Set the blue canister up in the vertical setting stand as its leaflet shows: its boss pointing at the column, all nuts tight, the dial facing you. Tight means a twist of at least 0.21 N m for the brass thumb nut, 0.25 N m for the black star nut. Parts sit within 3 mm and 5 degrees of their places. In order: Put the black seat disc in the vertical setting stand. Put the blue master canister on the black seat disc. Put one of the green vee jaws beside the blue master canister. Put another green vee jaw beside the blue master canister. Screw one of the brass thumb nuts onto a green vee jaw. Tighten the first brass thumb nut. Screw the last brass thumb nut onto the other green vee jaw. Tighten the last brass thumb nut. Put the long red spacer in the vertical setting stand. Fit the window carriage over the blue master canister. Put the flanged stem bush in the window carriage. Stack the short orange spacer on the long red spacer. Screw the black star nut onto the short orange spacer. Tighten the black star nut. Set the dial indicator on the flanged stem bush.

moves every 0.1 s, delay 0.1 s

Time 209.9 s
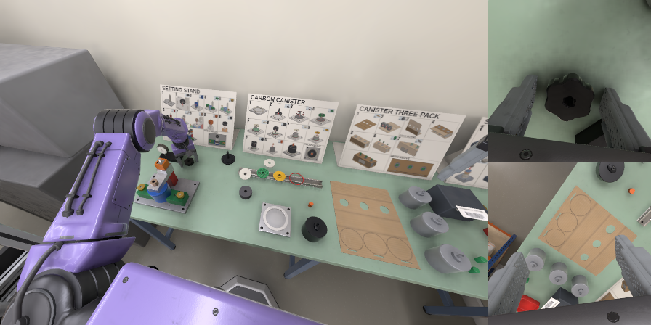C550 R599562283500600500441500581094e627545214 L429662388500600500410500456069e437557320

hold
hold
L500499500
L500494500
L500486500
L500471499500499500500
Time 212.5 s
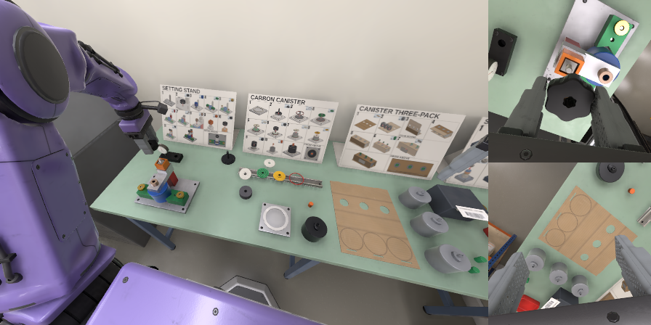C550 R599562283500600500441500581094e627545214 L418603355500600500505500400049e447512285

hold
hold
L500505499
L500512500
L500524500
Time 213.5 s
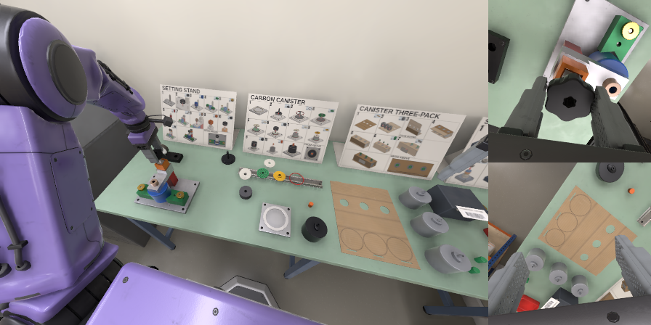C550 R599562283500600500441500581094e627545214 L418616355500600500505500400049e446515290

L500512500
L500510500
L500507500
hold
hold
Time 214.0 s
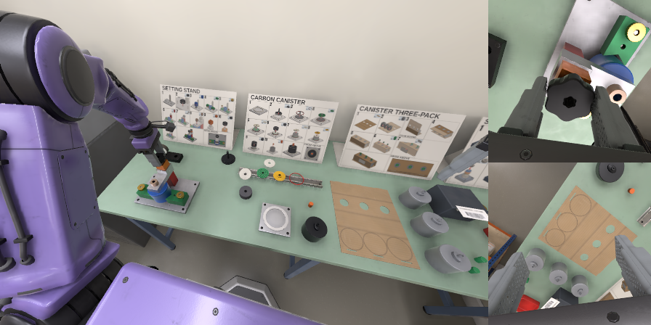C550 R599562283500600500441500581094e627545214 L418620355500600500505500400049e446517293

hold
L500501499500513500500
L500501499500528500500
L500501499500546500500
L500501499500558500500
L500501499500566500500
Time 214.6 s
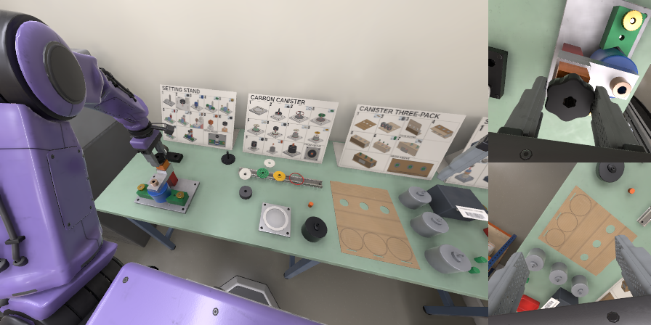C550 R599562283500600500441500581094e627545214 L418620355500600500482500402049e443516292

L500501499500570500500
L500501499500572500500
L500501499500572500500
L500501499500572500500
L500501499500572500500
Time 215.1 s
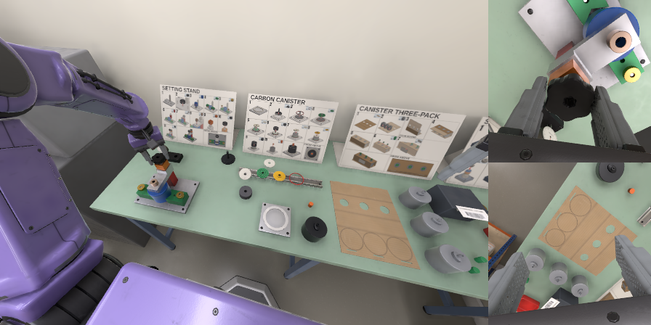C550 R599562283500600500441500581094e627545214 L418620355500600500414500448049e430515289

L500501499500572500500e458509492
L500501499500572500500
L500501499500572501500
L499501499500572501500
L499501499500572501500
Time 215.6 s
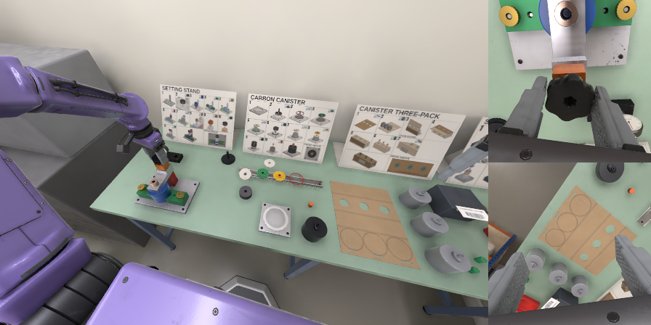C550 R599562283500600500441500581094e627545214 L418620355500600500414500552049e414519285

L499501499500572500500e460522493
L499501499500572500500
L499501499500572500500
L499501499501572500500e465529494
L499501499501572500500
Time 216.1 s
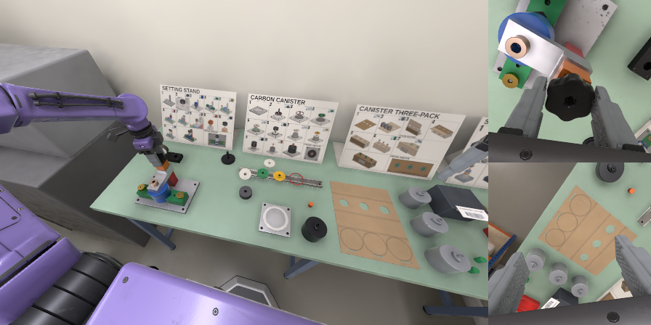C550 R599562283500600500441500581094e627545214 L418620355500600500497500600049e399527283

L499501499500572500500e469533496
L499501499500572500500
L499501499500572500500
L499501499501572500500e477534498
L499501499501572500500
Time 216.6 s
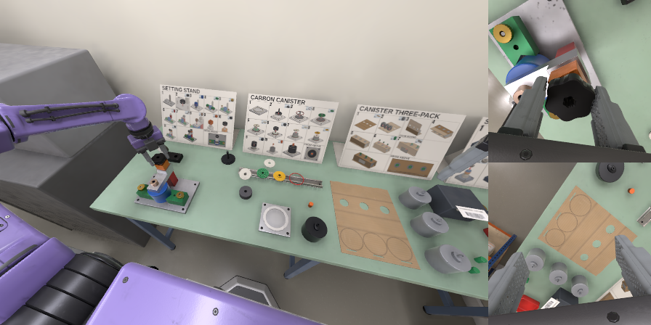C550 R599562283500600500441500581094e627545214 L418620355500600500576500565049e388539281

L500501499500572500500e482534499
L500501499500572500500e481543500
L500501499500570500500e481552501
L500500499500563500500e484549500
L499500499500552500500
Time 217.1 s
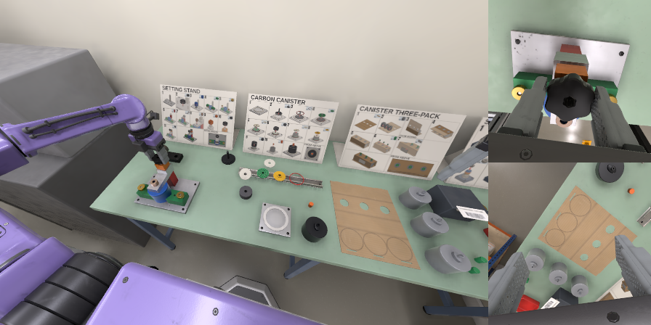C550 R599562283500600500441500581094e627545214 L418620355500600500593500463049e380554281

L499500499500534500500
hold
L499500499500507500500
hold
hold
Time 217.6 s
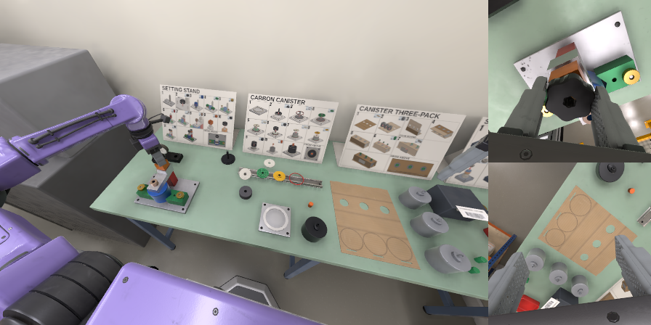C550 R599562283500600500441500581094e627545214 L418620355500600500566500425049e377562281

hold
L500500499500500500510
hold
hold
L500500500
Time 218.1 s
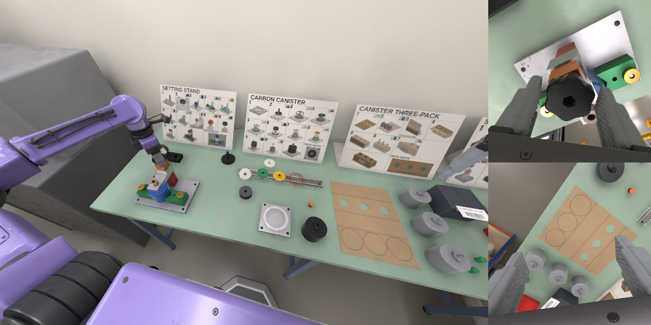C550 R599562283500600500441500581094e627545214 L418620355500600500566500425059e378562281

L500500500500493500500
L500500500500481500500
L500500500500464500500e500500500
L500500500500448500500
L500500500500437500500
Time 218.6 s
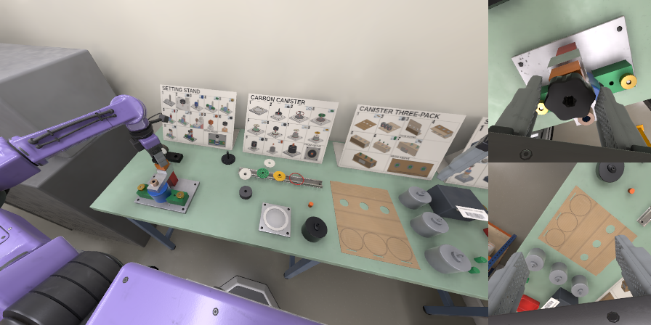C550 R599562283500600500441500581094e627545214 L418621355500600500578500437059e378562281

L500500500500432500500e500495498
L500500500500430500500e500498499
L500500500500429500500
L500500500500429500500e499502499
L500499500500428500500
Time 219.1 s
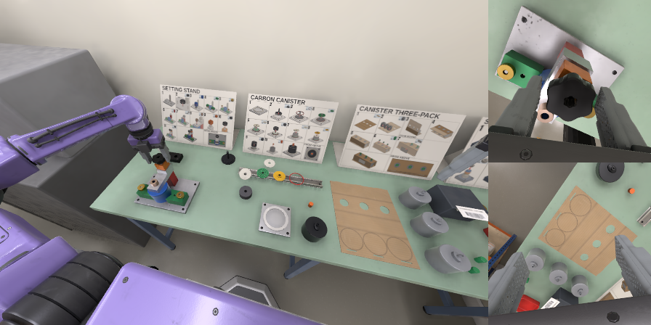C550 R599562283500600500441500581094e627545214 L418621355500600500597500523059e378560281

L500500500500428500500e500502501
L500500500500428500500
L500500500500429500500e500500500
L500500500500429500500e500502501
L500500500500429500500
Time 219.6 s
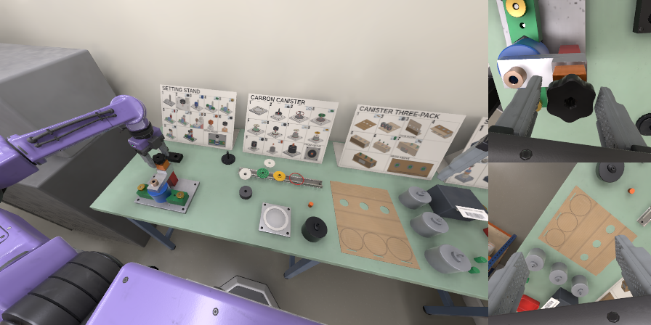C550 R599562283500600500441500581094e627545214 L418621355500600500543500590059e378560281

L500500500500429500500e500500500
L500500500500429500500e500500500
L500499500500428500500
L500500500500428500500e500500500
L500500500500428500500
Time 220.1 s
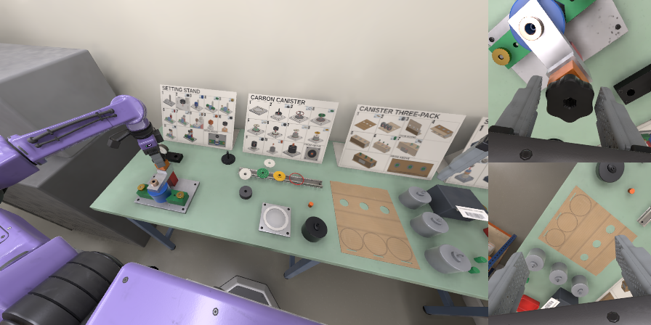C550 R599562283500600500441500581094e627545214 L418621355500600500440500580059e378560281

L500500499500429499500e499502499
L500499500500429499500e499502499
L500500499500429499500
L500500500500429500500e500502501
L500500500500429500500
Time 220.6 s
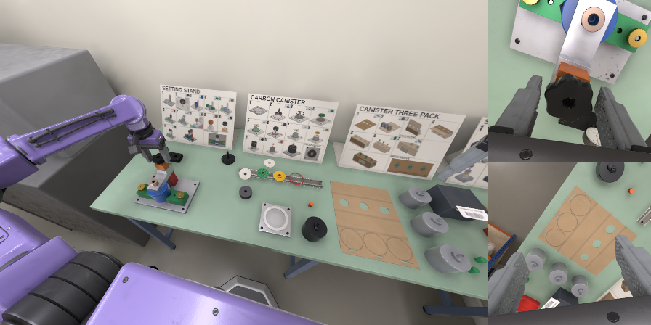C550 R599562283500600500441500581094e627545214 L418621355500600500400500493059e378560281

L500500500500428500500e499504500
L500500500500433500500
L500500500500442500500
L500500500500457500500
L500499500500474500500
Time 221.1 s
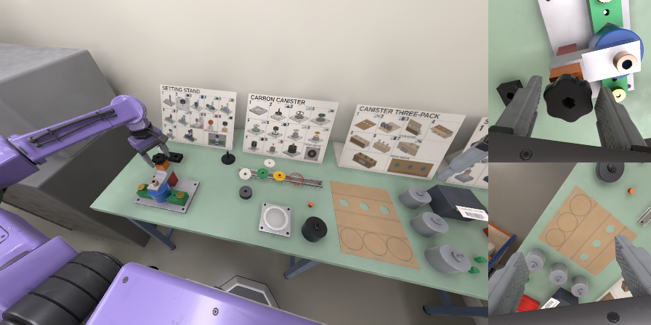C550 R599562283500600500441500581094e627545214 L418621355500600500447500415059e378560281

hold
hold
hold
hold
L500500500500500500480
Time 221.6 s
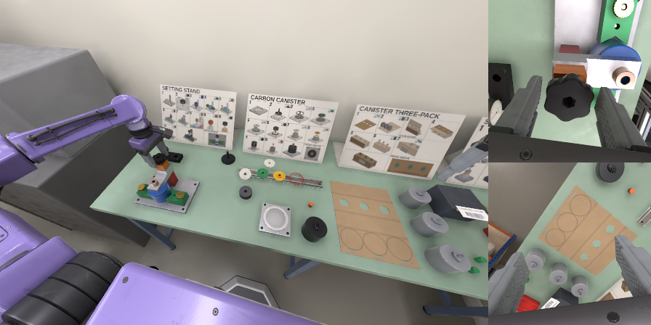C550 R599562283500600500441500581094e627545214 L418620355500600500468500405059e378559281

hold
hold
hold
L500500499500503500500e498506499
L500500499500514500500
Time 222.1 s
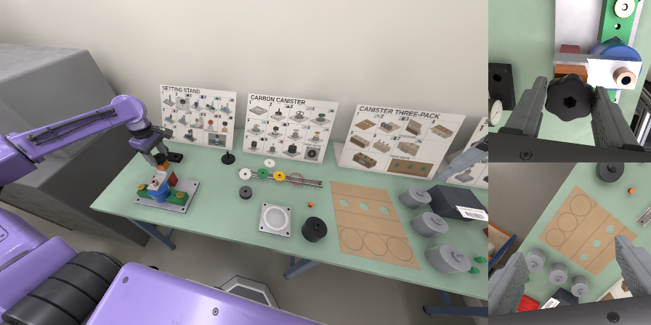C550 R599562283500600500441500581094e627545214 L418621355500600500468500405049e378559281

L500500499500528500500
L500500499500545500500
L500500499500558500500
L500500499500566500500
L500500499500569500500
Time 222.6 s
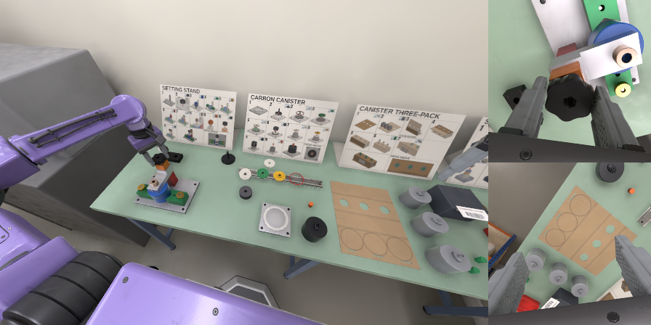C550 R599562283500600500441500581094e627545214 L418620355500600500432500426049e378561281

L500500499500571500500
L499500499500571500500
L499500499500571500500
L499500499500571500500
L499500499500572500500e499508501
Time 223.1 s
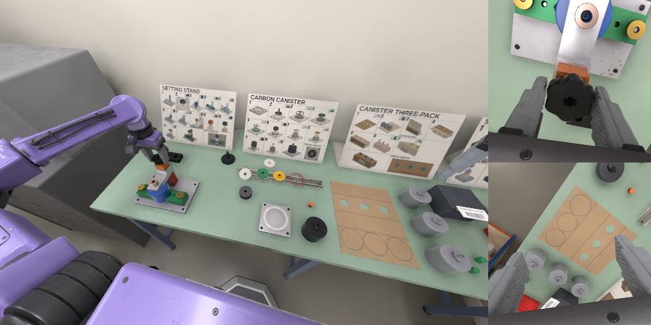C550 R599562283500600500441500581094e627545214 L418620355500600500403500524049e377563281

L499500499500572500500
L499500499500572500500
L499500499500571500500
L499500499500571500500
L499500499500571501500
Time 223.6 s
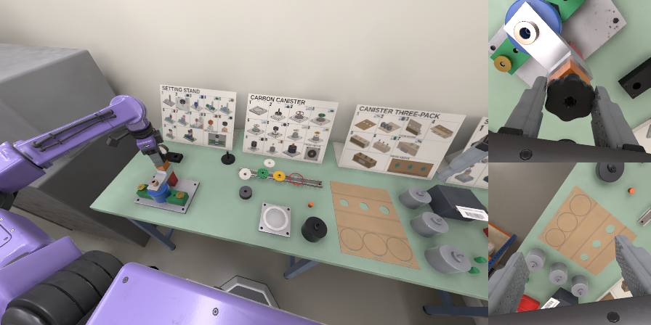C550 R599562283500600500441500581094e627545214 L418621355500600500467500595049e377566281

L499500499500572501500
L499500499500572500500
L499499499500571500500
L499499499500571500500
L499499499500571500500
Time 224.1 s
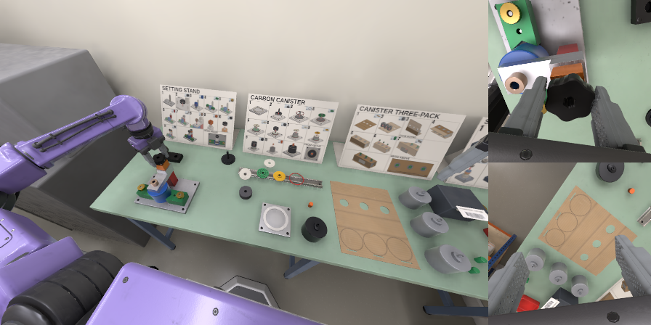C550 R599562283500600500441500581094e627545214 L418621355500600500561500579049e377566282

L499499499501572500500
L499499499501572500500
L499499499500572500500
L499499499500571500500
L499499499501570500500
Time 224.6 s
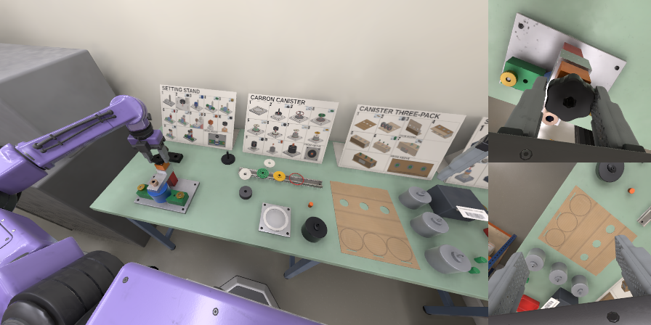C550 R599562283500600500441500581094e627545214 L418621355500600500600500492049e377567281

L499499499501563500500
L499499499500552500500
L499499499500534500500
hold
hold
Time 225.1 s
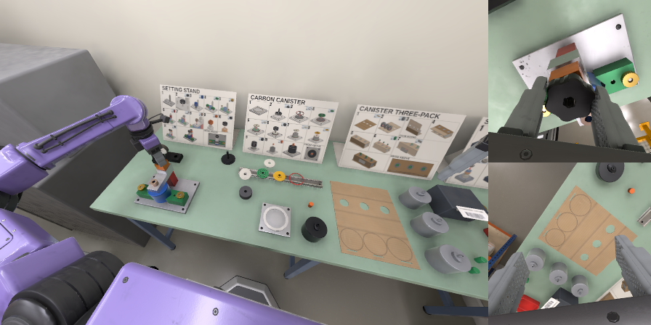C550 R599562283500600500441500581094e627545214 L418621355500600500568500427049e377568282

hold
hold
hold
L499499499500500500510
hold
hold
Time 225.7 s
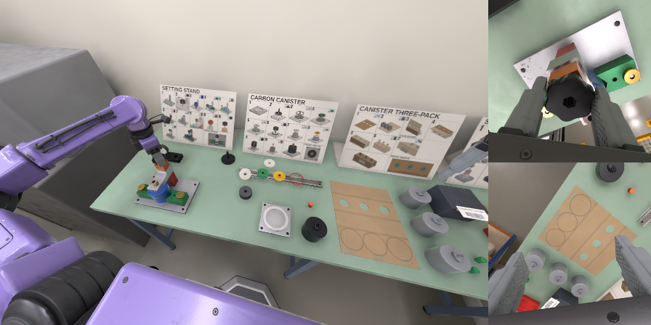C550 R599562283500600500441500581094e627545214 L418621355500600500565500424057e377568282

hold
L501500500500493500500
L501500501500480500500
L501500500500464500500
L500500500500448500500e499502499
